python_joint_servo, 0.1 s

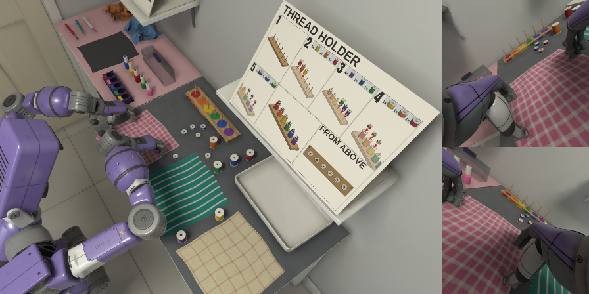R joints 143 17 -84 103 -119 93 -96, 590 40 26, 3 0 -100, 100 -1 3, 67, tips 15 6 124, 21 88 125, 4 88 125, -12 88 122. L joints 131 63 -69 117 67 -84 52, 588 232 27, 2 0 -100, -100 1 -2, 67, tips 15 -6 124, 21 -87 125, 4 -88 125, -13 -88 122. Torso joints 130. Base. Camera 374 -664 1081, 35 44 -83, 78 -63 0
right.servo_j([2.491, 0.302, -1.462, 1.798, -2.069, 1.629, -1.681])
right.gripper.move(0.067)
right.move_thumb(0.015, 0.006, 0.124)
right.move_index(0.021, 0.088, 0.125)
right.move_middle(0.004, 0.088, 0.125)
right.move_ring(-0.012, 0.088, 0.122)
left.servo_j([2.283, 1.092, -1.198, 2.043, 1.166, -1.463, 0.905])
left.gripper.move(0.067)
left.move_thumb(0.015, -0.006, 0.124)
left.move_index(0.021, -0.087, 0.125)
left.move_middle(0.004, -0.088, 0.125)
left.move_ring(-0.013, -0.088, 0.122)
torso.move(0.130)
base.move(0.000, 0.000, 0.000)

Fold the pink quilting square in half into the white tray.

right.servo_j([2.480, 0.304, -1.470, 1.803, -2.080, 1.622, -1.675])
right.gripper.move(0.068)
right.move_index(0.021, 0.087, 0.125)
right.move_middle(0.004, 0.087, 0.125)
left.servo_j([2.268, 1.096, -1.203, 2.049, 1.153, -1.450, 0.910])
left.gripper.move(0.068)
left.move_thumb(0.015, -0.005, 0.124)
left.move_middle(0.004, -0.087, 0.125)
left.move_ring(-0.012, -0.088, 0.122)
